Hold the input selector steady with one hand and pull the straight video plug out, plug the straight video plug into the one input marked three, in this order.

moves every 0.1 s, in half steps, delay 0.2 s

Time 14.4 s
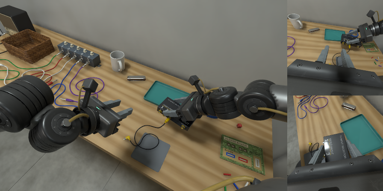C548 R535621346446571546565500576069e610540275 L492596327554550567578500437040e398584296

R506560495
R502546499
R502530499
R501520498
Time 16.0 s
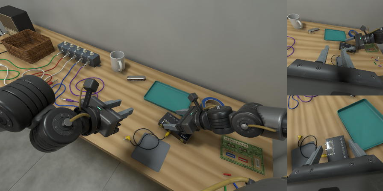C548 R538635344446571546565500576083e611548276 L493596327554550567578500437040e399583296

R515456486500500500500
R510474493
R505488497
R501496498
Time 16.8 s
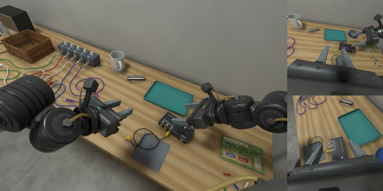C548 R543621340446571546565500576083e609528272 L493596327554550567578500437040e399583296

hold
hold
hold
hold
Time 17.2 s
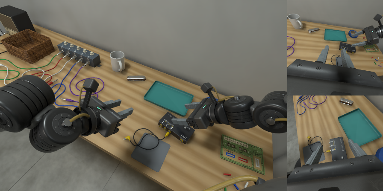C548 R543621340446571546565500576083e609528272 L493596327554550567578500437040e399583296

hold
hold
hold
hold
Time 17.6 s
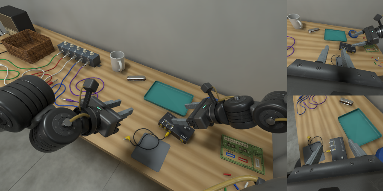C548 R543621340446571546565500576083e609528272 L493596327554550567578500437040e399583296

done
